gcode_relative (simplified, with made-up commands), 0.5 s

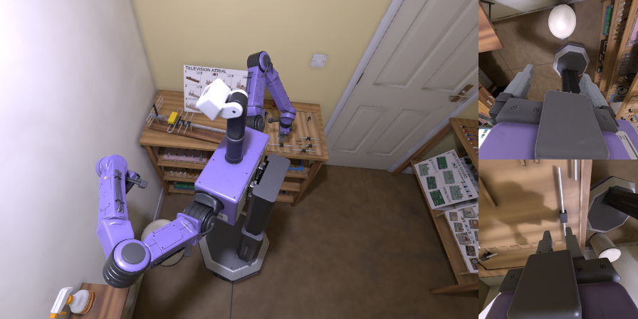R -49 -514 77, 1 0 -100, -39 92 0, 29. L 379 251 323, 0 0 -100, 0 -100 0, 94. Base. Camera -140 479 1233, 18 -53 -83, -91 -41 6

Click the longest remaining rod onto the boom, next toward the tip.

T1 G91 G1 X-7.0 Y2.2 Z-7.6 A-0.1 B0.0 C-0.7 S28.8
